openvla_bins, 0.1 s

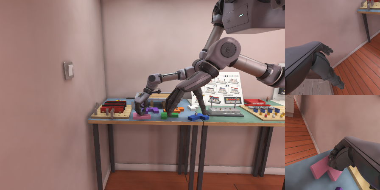R -6 122 1124, 0 97 24, -84 14 -53, 6, tips 15 34 124, 21 55 126, 5 54 125, -11 40 59, -27 38 54. L 149 55 566, 1 99 15, 100 0 -9, 96, tips 15 12 123, 26 -105 124, 5 -106 125, -16 -106 122, -40 -102 103. Base. Camera 415, 0 -97 -24

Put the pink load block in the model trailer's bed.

128 128 128 128 128 128 0 128 128 128 128 128 128 128 128 128 128 128 128 128 128 127 128 128 128 128 128 128 255 128 128 128 128 128 128 128 128 128 128 128 128 128 128 128 128 128 128
